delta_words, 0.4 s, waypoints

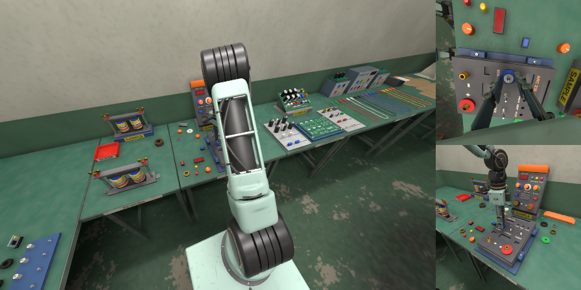R 5 593 612, 0 100 -1, -68 0 74, 34. Base. Camera 681, 0 72 69, 100 0 0

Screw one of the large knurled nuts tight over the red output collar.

R left 4 up 15 near 4 ccw 27
